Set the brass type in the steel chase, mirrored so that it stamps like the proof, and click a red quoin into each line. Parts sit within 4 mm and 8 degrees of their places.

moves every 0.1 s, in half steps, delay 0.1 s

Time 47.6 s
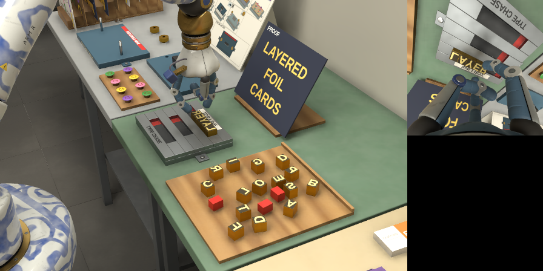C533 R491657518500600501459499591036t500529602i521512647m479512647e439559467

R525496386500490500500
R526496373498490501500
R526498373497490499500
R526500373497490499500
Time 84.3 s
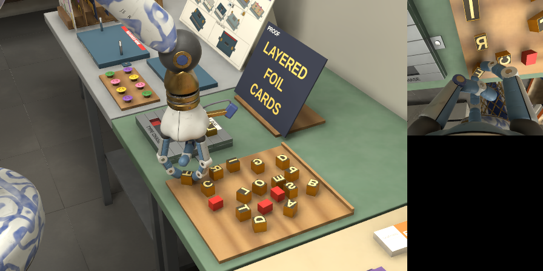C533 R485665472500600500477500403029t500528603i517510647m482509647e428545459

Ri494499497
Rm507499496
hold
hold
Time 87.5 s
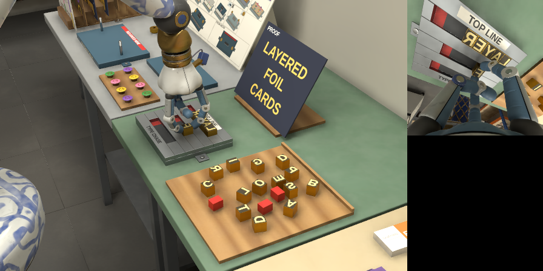C533 R483664512504600502546500411028t500528603i517509647m484508646e427552472

hold
hold
Ri505503500m493504500
Ri507504500m494503499
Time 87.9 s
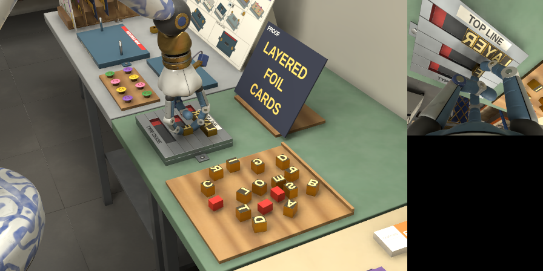C533 R482664512504600502546500411029t500529603i518509647m483509646e427552472

Ri506504499m494503499
R500500500i503502500m497502500
Ri499500500m500501501
Rm501500502
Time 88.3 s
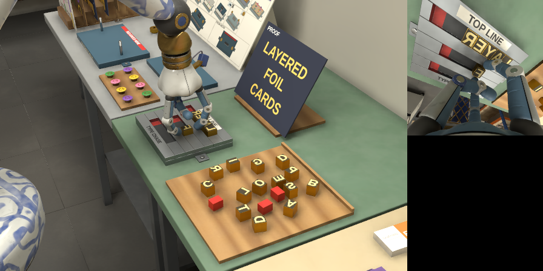C533 R482664512504600502546500411037t500528603i522513646m478512646e427552472

Ri497499501
Ri499499500
Rm501500500
hold
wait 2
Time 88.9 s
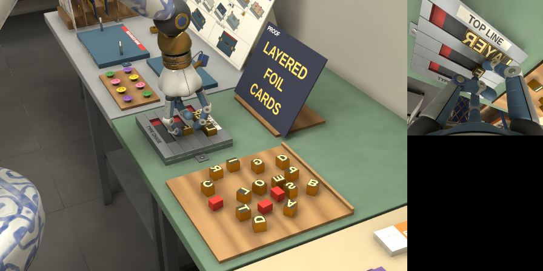C533 R482664512504600502546500411035t500528603i521512646m478512647e427553472

R500488500
R501476497
R504470494500504500500
R510470487500510500500
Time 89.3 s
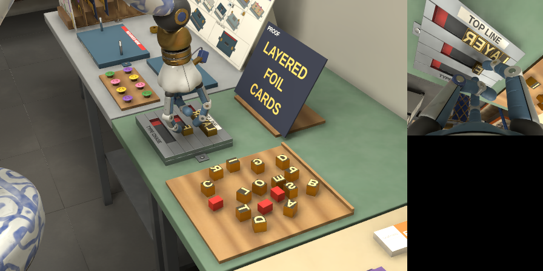C533 R483661512504600502546500411036t500529603i521512646m479512647e427551471

R520476475501518502500
R533484459501528502500
R551492434501544502500
R567496415501558502500
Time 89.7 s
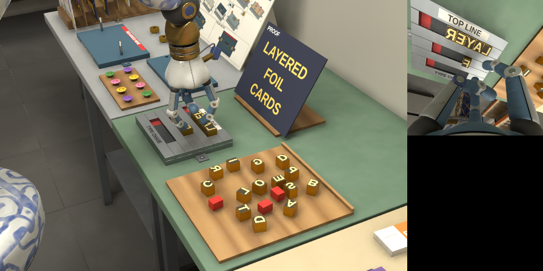C533 R490657503504600502524501403036t500528603i521512646m479512647e428549467

R573498403501566502500
R573498403501566502500
R573502403500566504500
R574504405500566504500
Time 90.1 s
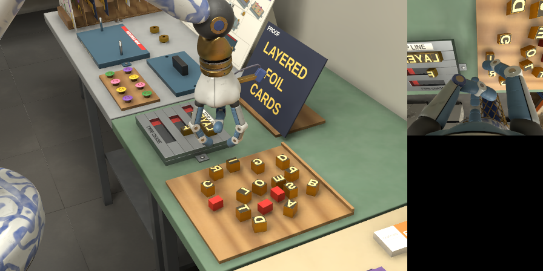C533 R503656484502600501481502402036t500529603i521512646m479512647e433551464

R570508411499562503500
R561510421498554501500
R544512443498538501500
R527510465500524500500
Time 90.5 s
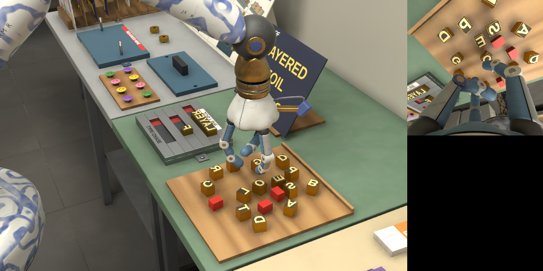C533 R517658466500600500441500419036t500528603i521512646m479512647e444557460

R513506484
hold
hold
hold
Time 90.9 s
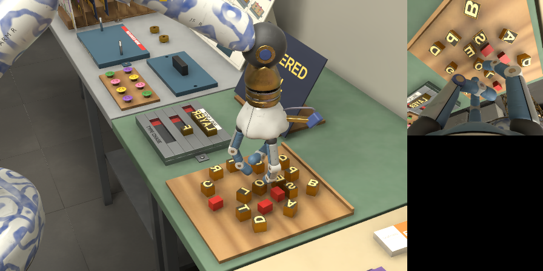C533 R520660463500600500436500424036t500528603i521512646m479512647e447560459

R499508498500502500500
R498518496
R499522498
R500520500
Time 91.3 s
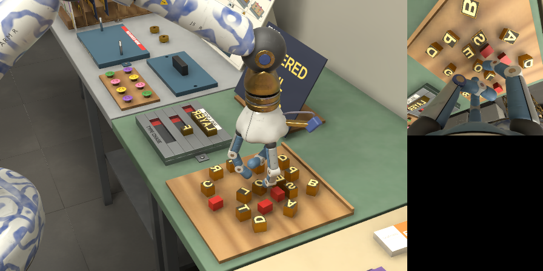C533 R520662462500600500435500424036t500529603i521512646m479512647e447561459

R500514500
R500510500
hold
hold
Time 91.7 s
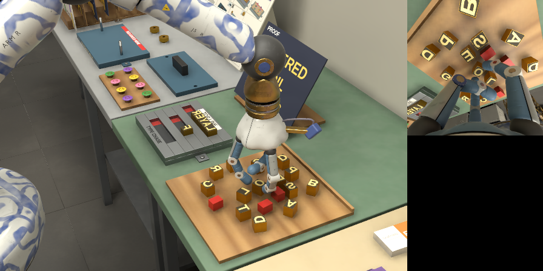C533 R520665462500600500435500424035t500528603i521512646m479512647e448562460

hold
Ri495498500m505497500
hold
hold
Ri497498500m502499500
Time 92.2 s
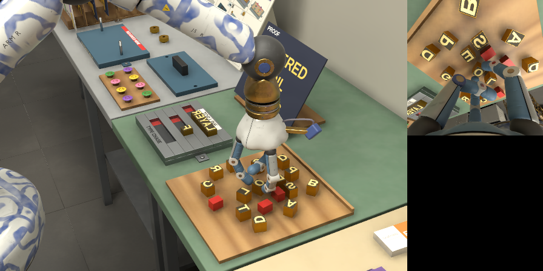C533 R520665462500600500435500424031t500529603i518510647m482510647e448562460

Ri496498500m503499500
Ri495497499m504499499
Ri494498499m506499499
Ri494499498m507499498
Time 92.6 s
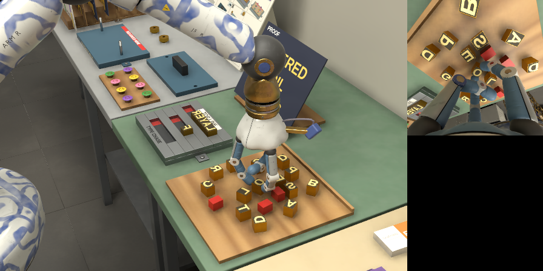C533 R520665462500600500435500424029t500528603i517509647m482509647e448562460

Ri494500497m508499497
Ri495502497
hold
hold
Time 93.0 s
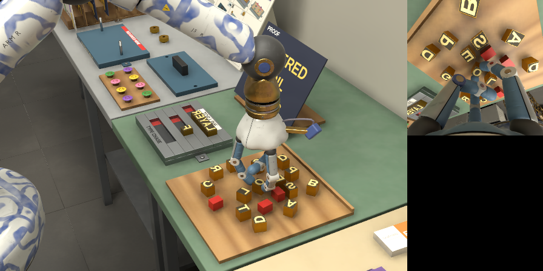C533 R520665462500600500435500424029t500528603i517509647m483509647e448562460

R500484500
R500468500
R498460501
R495460504500498500500
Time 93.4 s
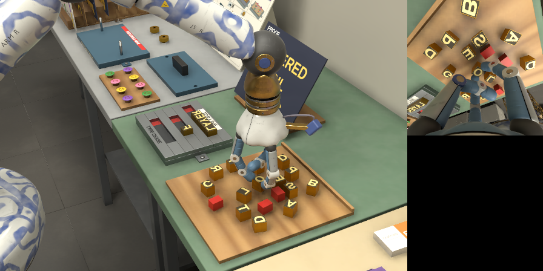C533 R520661462500600500435500424029t500528603i518511647m484509647e447560459

R484470519498488501500
R472480537498476501500
R456488561500464500500
R443492577500452500500
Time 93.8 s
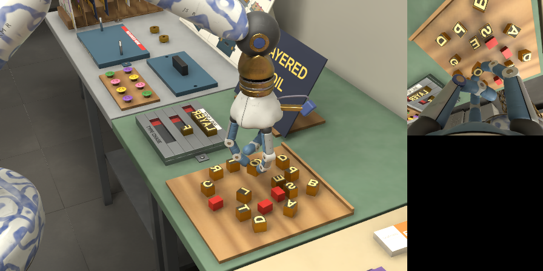C533 R517655467500600500442500419029t500528603i518511647m484509647e443557460

R436496587500446500500
R435498589501446502500e467482514
R435500589501446502500
R434500587500446500500
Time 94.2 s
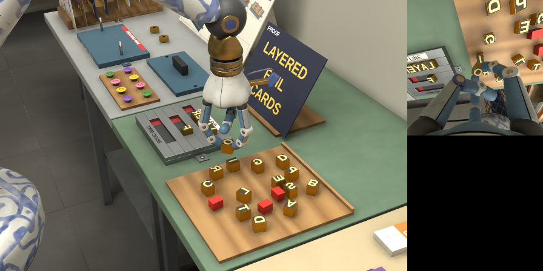C533 R502654487500600500482500402029t500529603i518511647m484509647e433551465

R434500587500446500500
R436502587501446502500
R440508581501448502500
R446510574500454500500
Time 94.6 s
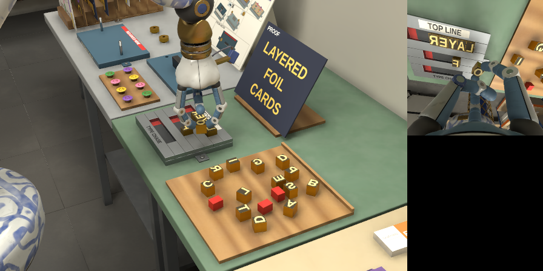C533 R488655506500600500522500403029t500528603i518511647m484509647e427551470

R461510553500468500500
R477508533503480501500
R491504515
R497502503500498500500
